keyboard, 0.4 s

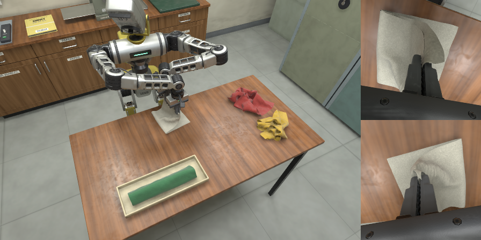R -12 923 849, 0 100 0, -86 0 -51, 2. L -75 926 950, 1 100 1, 86 -1 51, 2. Base. Camera 1845, 0 76 65, 100 -1 0

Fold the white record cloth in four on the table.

R> d27 f47 w15 x2 L> d26 f45 w16 x2
